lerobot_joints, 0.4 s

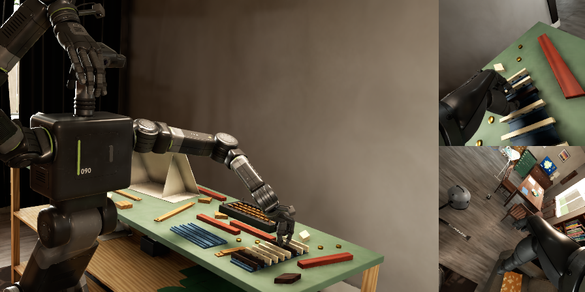R joints 131 42 -68 77 -93 114 -145, 423 -272 1470, 0 0 -100, 100 0 0, 96, tips 15 -12 123, 21 106 124, 4 106 125, -13 107 122, -28 104 102. L joints 65 71 -88 89 43 -85 116, 419 570 902, 0 7 -100, -4 -100 -7, 8, tips 15 -30 125, 16 -63 126, 6 -44 74, -10 -40 66, -21 -39 60. Torso joints 372. Base. Camera 1371 -877 1572, -66 73 -19, 73 68 7
{"right_j1.pos": 130.6, "right_j2.pos": 42.3, "right_j3.pos": -68.3, "right_j4.pos": 77.1, "right_j5.pos": -92.8, "right_j6.pos": 114.1, "right_j7.pos": -145.2, "right_grip.pos": 100, "right_thumb_x.pos": 14.9, "right_thumb_y.pos": -12.1, "right_thumb_z.pos": 123.0, "right_index_x.pos": 21.1, "right_index_y.pos": 105.7, "right_index_z.pos": 124.2, "right_middle_x.pos": 3.9, "right_middle_y.pos": 106.3, "right_middle_z.pos": 125.3, "right_ring_x.pos": -12.5, "right_ring_y.pos": 106.7, "right_ring_z.pos": 121.6, "right_little_x.pos": -28.2, "right_little_y.pos": 104.4, "right_little_z.pos": 102.2, "left_j1.pos": 65.5, "left_j2.pos": 70.9, "left_j3.pos": -87.6, "left_j4.pos": 89.0, "left_j5.pos": 42.6, "left_j6.pos": -84.9, "left_j7.pos": 116.5, "left_grip.pos": 8, "left_thumb_x.pos": 15.0, "left_thumb_y.pos": -30.2, "left_thumb_z.pos": 124.5, "left_index_x.pos": 15.7, "left_index_y.pos": -63.0, "left_index_z.pos": 125.6, "left_middle_x.pos": 6.0, "left_middle_y.pos": -43.6, "left_middle_z.pos": 74.4, "left_ring_x.pos": -9.7, "left_ring_y.pos": -40.1, "left_ring_z.pos": 65.8, "left_little_x.pos": -21.1, "left_little_y.pos": -38.9, "left_little_z.pos": 59.5, "t1.pos": 371.7, "forward.pos": 0.0, "left.pos": 0.0, "turn_left.pos": 0.0}

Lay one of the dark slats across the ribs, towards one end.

{"right_j1.pos": 130.6, "right_j2.pos": 42.3, "right_j3.pos": -68.3, "right_j4.pos": 77.1, "right_j5.pos": -92.8, "right_j6.pos": 114.1, "right_j7.pos": -145.2, "right_grip.pos": 100, "right_thumb_x.pos": 14.9, "right_thumb_y.pos": -12.0, "right_thumb_z.pos": 123.1, "right_index_x.pos": 21.1, "right_index_y.pos": 105.6, "right_index_z.pos": 124.3, "right_middle_x.pos": 3.9, "right_middle_y.pos": 106.3, "right_middle_z.pos": 125.3, "right_ring_x.pos": -12.6, "right_ring_y.pos": 106.7, "right_ring_z.pos": 121.6, "right_little_x.pos": -28.2, "right_little_y.pos": 104.3, "right_little_z.pos": 102.2, "left_j1.pos": 64.6, "left_j2.pos": 70.5, "left_j3.pos": -87.7, "left_j4.pos": 88.4, "left_j5.pos": 42.2, "left_j6.pos": -84.1, "left_j7.pos": 117.1, "left_grip.pos": 8, "left_thumb_x.pos": 14.9, "left_thumb_y.pos": -31.8, "left_thumb_z.pos": 124.5, "left_index_x.pos": 15.6, "left_index_y.pos": -61.7, "left_index_z.pos": 125.6, "left_middle_x.pos": 5.7, "left_middle_y.pos": -43.6, "left_middle_z.pos": 73.8, "left_ring_x.pos": -9.8, "left_ring_y.pos": -40.0, "left_ring_z.pos": 65.5, "left_little_x.pos": -20.8, "left_little_y.pos": -38.9, "left_little_z.pos": 59.5, "t1.pos": 371.7, "forward.pos": 0.1, "left.pos": 0.0, "turn_left.pos": 0.0}
